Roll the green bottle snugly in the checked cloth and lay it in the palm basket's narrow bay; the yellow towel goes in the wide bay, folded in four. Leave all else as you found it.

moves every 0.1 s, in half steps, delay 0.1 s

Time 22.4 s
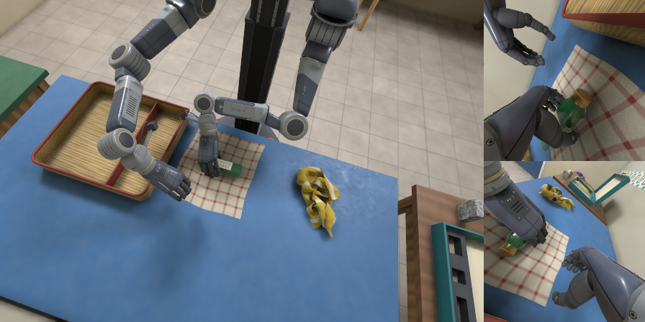C563 R463683317500600500594500465054t515512624i521581625m504581625r488582622l473584609e426635398 L492698343540591487531500595059t515490625i521417626m504416626r488417622l472414610e558660366

L499448502502502501500
L499436497502506501500
R502500501 L502442490504512501500e506476477
R502502501 L509464482506522502500e527484478
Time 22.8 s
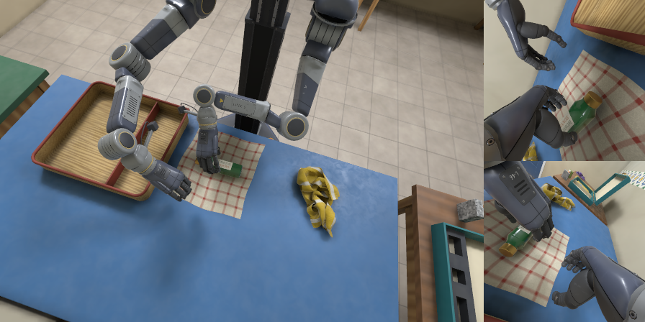C563 R463683317500600500594500465054t515512624i521581625m504581625r488582622l473584609e426635398 L492688343540591487533500594059t515490625i521417626m504416626r488417622l472414610e556657364

L513486475507528505500e546496485
R503500503 L515496471509532505500
R501500503499500502500 L515500469511534506500
R501500503 L515502469511532506500
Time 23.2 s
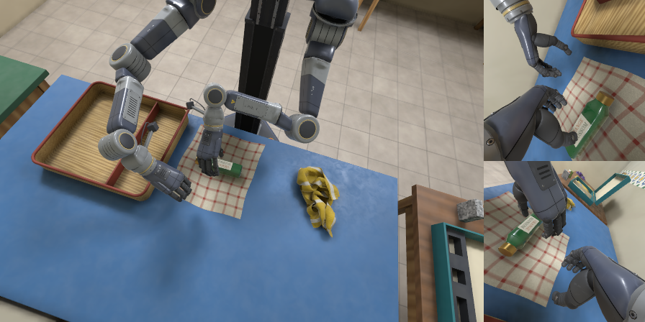C563 R463684317500600500594500465054t515512624i521581625m504581625r488582622l473584609e426636398 L494683337534593484552496586059t515490625i521417626m504416626r488417622l472414610e565655360

R501500503 L515502469511532506500
R501502503 L515502469509534505500
L515502469509534505500
R502500501 L515500471511532506500
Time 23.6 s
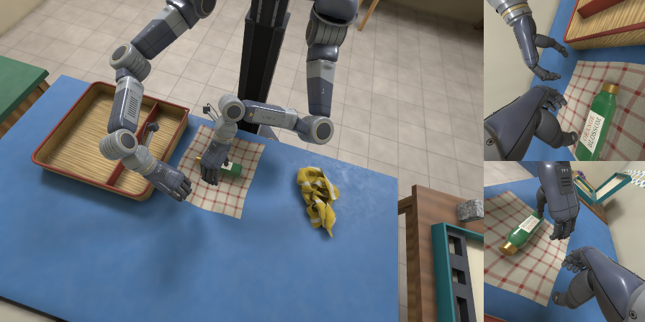C563 R463684317500600500594500465054t515512624i521581625m504581625r488582622l473584609e426636399 L496684330526595484572492569059t515490625i521417626m504416626r488416622l472414610e577656360

R502500501 L515500469511532506500e539492497
R501502503 L515502469509534505500
L516502468509534505500
R501500503 L515500469509532505500
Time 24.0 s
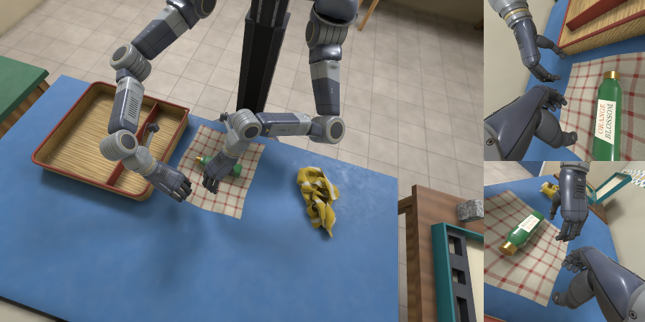C563 R463685317500600500594500465054t515512624i521581625m504581625r488582622l473584609e426636398 L499684323519597485588490547059t515490625i521417626m504416626r488416622l472414610e585655360

R501500503 L515500469509532505500
R501502503 L514502469509534505500
L514502467511534506500
L515502469511534506500
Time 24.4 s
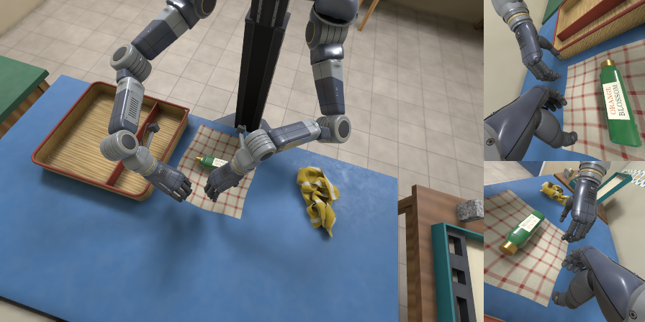C563 R463685317500600500594500465054t515512624i521581625m504581625r488582622l473584609e426636399 L502685316511599489597492523059t515490625i521417626m504416626r488416622l472414610e589652359

R501500503 L515502469509534505500
R501502503 L514502469509534505500
L514500469509532505500
L513500471509532505500
